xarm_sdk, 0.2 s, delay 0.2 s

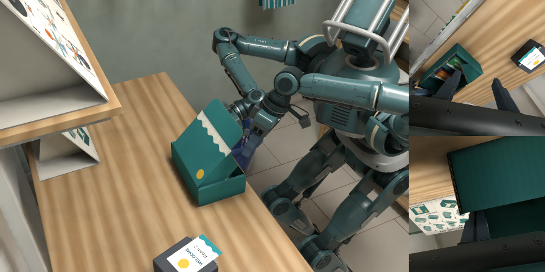R 527 -109 951, 95 -1 -30, 1 100 0, 2. L 489 146 1075, 38 -8 -92, 75 61 26, 61. Base. Camera 946 902 1840, -30 -71 -64, -92 40 -2
right.set_servo_cartesian([526.6, -108.7, 950.8, 179.9, 72.5, 179.5])
right.set_gripper_position(17)
left.set_servo_cartesian([489.0, 145.9, 1074.9, 164.1, 16.8, 124.3])
left.set_gripper_position(474)
base.move(0.0, 0.0, 0.0)

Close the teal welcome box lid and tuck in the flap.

right.set_servo_cartesian([526.6, -108.7, 950.7, 179.2, 72.7, 179.0])
right.set_gripper_position(0)
left.set_servo_cartesian([514.8, 68.6, 1106.6, 172.8, 0.9, 101.2])
